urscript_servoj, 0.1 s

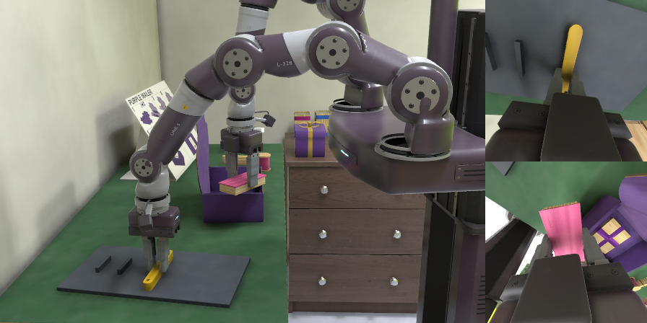R joints -7 17 37 114 -3 13 -35, 343 -156 137, -1 -1 -100, 71 -71 0, 54. L joints -14 64 20 59 1 37 -91, 538 66 32, 0 -1 -100, -97 26 0, 17. Torso joints 778. Base. Camera 419 1099 561, -6 -96 -29, -100 7 -2
servoj([-0.1245, 0.3005, 0.6448, 1.9850, -0.0459, 0.2182, -0.6139]) # right
rq_move(109) # right
servoj([-0.2484, 1.1186, 0.3549, 1.0275, 0.0135, 0.6413, -1.5913]) # left
rq_move(209) # left
set_torso([0.778])
set_base([0.000, 0.000, 0.0000])

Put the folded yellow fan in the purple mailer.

servoj([-0.1240, 0.3005, 0.6423, 1.9837, -0.0446, 0.2227, -0.6157]) # right
rq_move(136) # right
servoj([-0.2491, 1.1250, 0.3552, 1.0238, 0.0123, 0.6384, -1.5900]) # left
rq_move(255) # left
set_base([0.000, 0.000, -0.0002])
